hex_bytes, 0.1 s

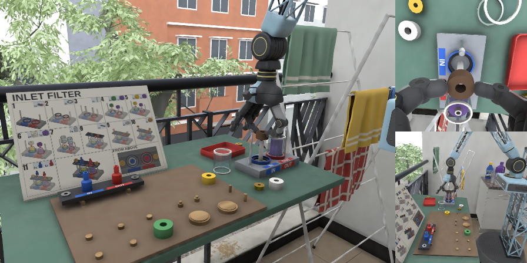R 217 262 923, 0 100 1, -61 0 79, 36, tips 0 -31 158, 30 108 170, 0 28 160, -30 103 173. Base. Camera 386, 0 27 96, 100 -2 0

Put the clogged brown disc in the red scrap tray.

8008817BD8038057F2DC98008008008007DD80F8008008008007F280D800800800
